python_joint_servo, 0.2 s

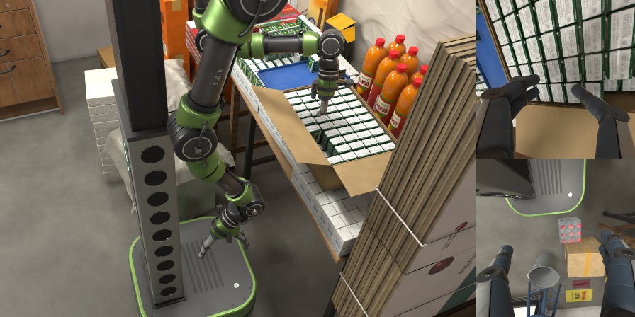R joints 1 -24 59 -1 -75 -1, 56 -222 700, 0 0 -100, 100 0 0, 126, tips 0 -75 146, 12 74 147, -12 74 147. L joints -30 5 96 19 -95 106, 449 22 1012, 12 33 -94, -25 -90 -35, 47, tips 0 33 145, 12 -32 147, -12 -32 147. Torso joints 842. Base. Camera -231 -987 1976, 26 64 -72, 94 -33 5
right.servo_j([0.023, -0.418, 1.025, -0.011, -1.304, -0.014])
right.gripper.move(0.126)
right.move_thumb(0.000, -0.075, 0.146)
right.move_index(0.012, 0.074, 0.147)
right.move_middle(-0.012, 0.074, 0.147)
left.servo_j([-0.522, 0.091, 1.684, 0.331, -1.660, 1.854])
left.gripper.move(0.047)
left.move_thumb(0.000, 0.033, 0.145)
left.move_index(0.012, -0.032, 0.147)
left.move_middle(-0.012, -0.032, 0.147)
torso.move(0.842)
base.move(0.000, 0.000, 0.000)

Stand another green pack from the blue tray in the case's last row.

right.servo_j([0.026, -0.418, 1.025, -0.013, -1.304, -0.016])
left.servo_j([-0.351, 0.070, 1.707, 0.317, -1.803, 1.415])
left.gripper.move(0.048)
